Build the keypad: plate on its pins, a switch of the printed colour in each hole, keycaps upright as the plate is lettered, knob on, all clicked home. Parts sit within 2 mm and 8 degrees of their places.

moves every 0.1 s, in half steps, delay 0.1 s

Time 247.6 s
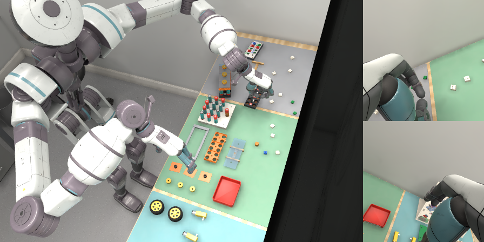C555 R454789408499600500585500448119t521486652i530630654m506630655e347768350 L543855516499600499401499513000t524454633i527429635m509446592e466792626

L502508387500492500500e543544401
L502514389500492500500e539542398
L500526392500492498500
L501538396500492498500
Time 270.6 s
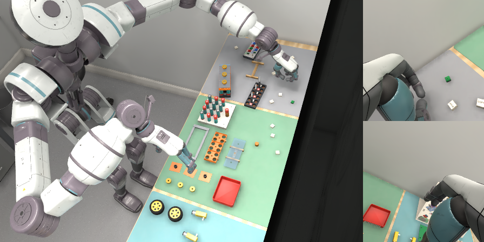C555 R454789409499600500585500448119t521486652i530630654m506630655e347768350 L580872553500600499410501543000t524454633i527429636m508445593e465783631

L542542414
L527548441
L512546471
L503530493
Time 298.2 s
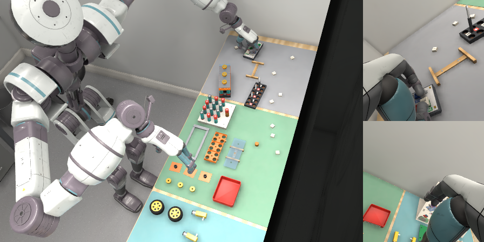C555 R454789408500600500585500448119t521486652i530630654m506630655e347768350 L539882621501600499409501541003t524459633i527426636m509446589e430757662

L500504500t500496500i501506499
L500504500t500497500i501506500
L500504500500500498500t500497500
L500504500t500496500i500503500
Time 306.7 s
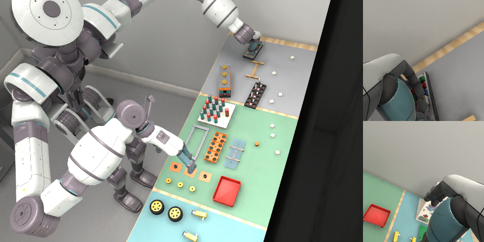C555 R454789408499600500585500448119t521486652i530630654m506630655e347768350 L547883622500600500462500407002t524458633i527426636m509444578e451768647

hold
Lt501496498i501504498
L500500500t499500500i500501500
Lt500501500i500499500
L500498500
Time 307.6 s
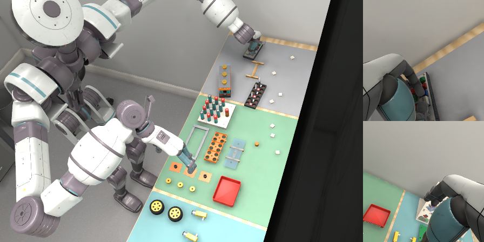C555 R454789408499600500585500448119t521486652i530630654m506630655e347768350 L547882622500600500463500407005t524459633i527424636m509444579e451768647

Lt500494500i500505500
Li500505500
L500502500502500500500t500496500i501505500
L500504500t501497500i501505500
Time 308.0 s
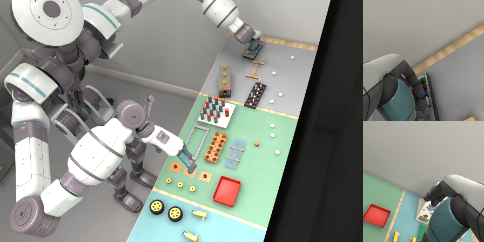C555 R454789408499600500585500448119t521486652i530630654m506630655e347768350 L547882621500600501463501407000t524455633i527428636m509446593e451768647

Lt501497500i501505500
L500504500t500497500i500504500
L500508500t500496500
L498514500t501492495i502508495m500500498
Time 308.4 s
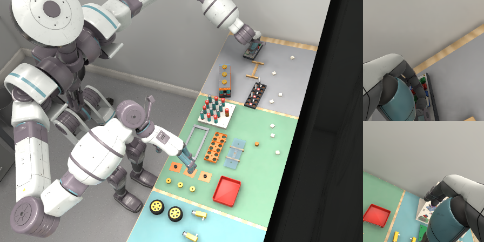C555 R454789408499600500585500448119t521486652i530630654m506630655e347768350 L547882622501600501463502407000t524452633i528433636m509446593e452768647

L498522500t503483490i504517490m500501496
L500530500t504477485i505523484
Lt504478487i504521487m500500496
L498526500m500500496
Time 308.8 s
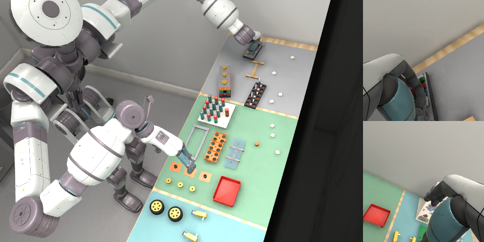C555 R454789408500600500585500448119t521486652i530630654m506630655e347768350 L547883622501600501463502407000t524449632i528436633m509447590e452768646

Lm500500496
Lm500500496
L500524500m500500496
L500510500m500500496
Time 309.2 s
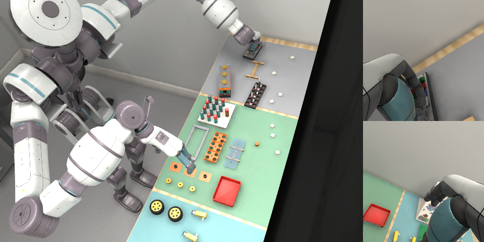C555 R454790408500600500585500448119t521486652i530630654m506630655e347768350 L547883622502600501463502407000t524449632i528436633m509447585e452768646

L500494500t504479487
L502480500t503486491i503513492m500500501
L508466498500502500500t501500497i500498498m500500507
L529460494500510500500t500510501i498488501m499499511
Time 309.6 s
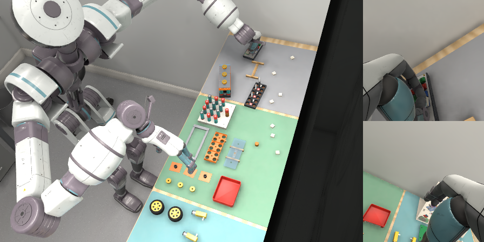C555 R454790408499600500585500448119t521486652i530630654m506630655e347769350 L547883622501600501463502407000t524450633i528436634m509447581e451768647

L555462489500520500500t500511502i498487502
L580474484500532500500t500509502e526494478
L596486482498540500500
L604494481498544500500
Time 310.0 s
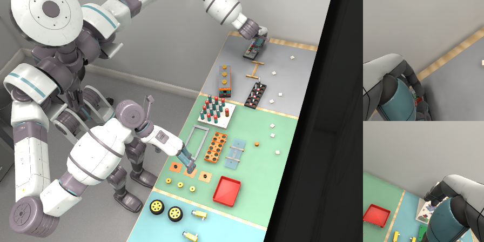C555 R454789408500600500585500448119t521486652i530630654m506630655e347768350 L557874620500600501451501413004t524459633i526424635m508446592e453767646

L600500482500544498500t500501500
L600504482500544498500
L598512482498544498500
L589526484498538498500
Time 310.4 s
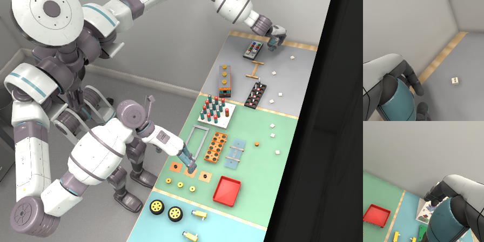C555 R454789408500600500585500448119t521486652i530630654m506630655e347768350 L578874616499600500427500432006t524461633i526423635m508446592e462768638

L575536487499532496500e542522447
L547542492499520496500e532520457
L524534497
L506520499
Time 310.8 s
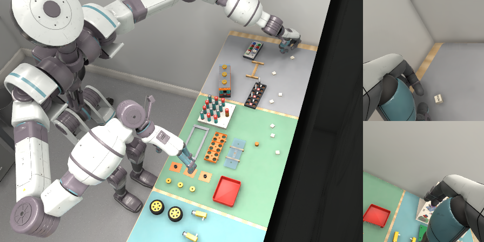C555 R454789408499600500585500448119t521486652i530630654m506630655e347768350 L593879613499600500414499449007t524461633i526423635m508446593e470773627

L500508500
hold
hold
L507508494
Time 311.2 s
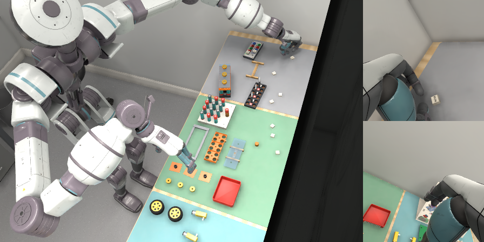C555 R454789409500600500585500448119t521486652i530630654m506630655e347768350 L594883613500600499413500451007t524461633i526423635m508446593e471774625

L512516487
L515526483502500502500
L515528483
L510526490
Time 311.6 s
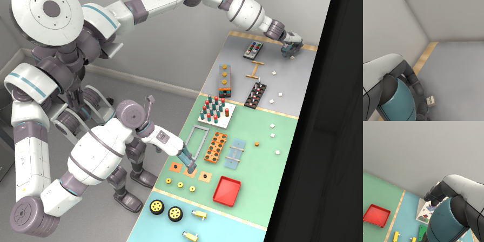C555 R454789408500600500585500448119t521486652i530630654m506630655e347768350 L596886611500600500413500451007t524461633i526423635m508446593e473776622

L503518495
L500510500
hold
hold
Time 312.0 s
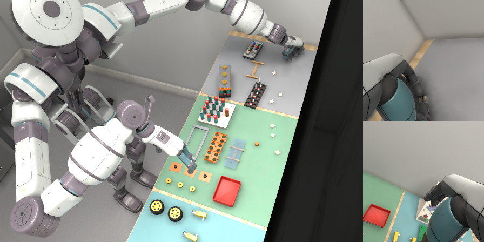C555 R454789408499600500585500448119t521486652i530630654m506630655e347768350 L597890609500600500413500451007t524461633i526423635m508446593e475779618

Lt500498500i500502500
Lt500494500i500505500
hold
Li501505500
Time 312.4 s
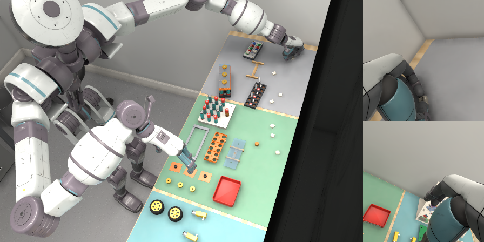C555 R454789408499600500585500448119t521486652i530630654m506630655e347768350 L597890609500600500413500451004t524459633i526425636m508446592e475779618

Lt500500499i500502499
Lt501498498i501504497m500500498
Lt501495497i501506496m501500496
Lt501493497i501506497
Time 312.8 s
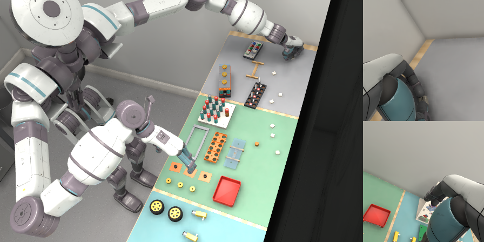C555 R454789408499600500585500448119t521486652i530630654m506630655e347768350 L597890609500600500413500451002t524459633i527427635m508446591e475779618

Li501507497m500500496
Lm500500496
Lm500500496
Lm500500496
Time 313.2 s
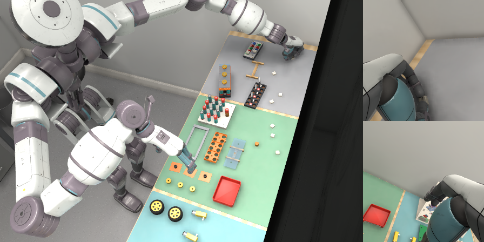C555 R454789408499600500585500448119t521486652i530630654m506630655e347768350 L597890609500600500413500451002t524458633i527427636m509445586e475779618

hold
L500498500m500500496
L500484500
L496464503500496500500m500500497
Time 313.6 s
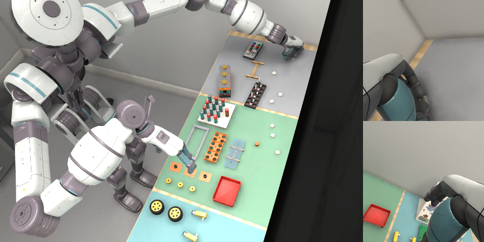C555 R454789408499600500585500448119t521486652i530630654m506630655e347768350 L597890609500600500413500451002t524458634i527427636m509445582e475779618

L482444510500488500500m500499498
L462434522500480500500
L438440537500470500500e460456563
L422456548498464500500
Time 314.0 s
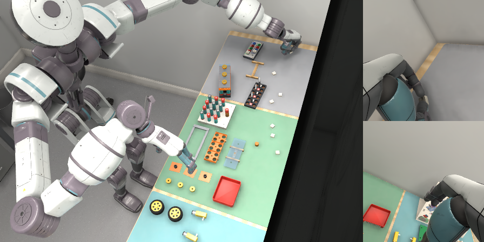C555 R454789408499600500585500448119t521486652i530630654m506630655e347768350 L592878612500600500419501442002t524458634i527427636m509444579e471773625

L411476555498460502500
L406492558500460502500
L405500556500460502500
L405506556500460502500
